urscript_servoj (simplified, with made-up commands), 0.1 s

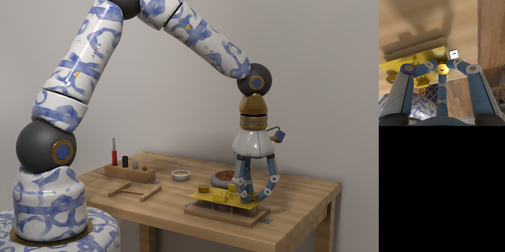R joints 11 27 -37 108 20 51 79, 390 -281 59, 0 0 -100, -72 -69 0, 20, tips 0 -17 145, 16 9 145, -16 10 146. Torso joints 481. Base. Camera -644 -755 454, 83 51 -21, 52 -85 -1
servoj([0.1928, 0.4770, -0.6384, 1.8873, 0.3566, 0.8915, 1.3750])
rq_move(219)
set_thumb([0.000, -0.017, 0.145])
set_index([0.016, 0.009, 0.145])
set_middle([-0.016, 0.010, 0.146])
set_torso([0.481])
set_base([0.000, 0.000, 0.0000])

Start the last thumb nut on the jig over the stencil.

servoj([0.1017, 0.5140, -0.7615, 1.8915, 0.4408, 0.9112, 1.8363])
rq_move(246)
set_thumb([0.000, 0.000, 0.136])
set_index([-0.012, 0.000, 0.128])
set_middle([0.007, -0.008, 0.129])
set_base([0.000, 0.000, 0.0004])
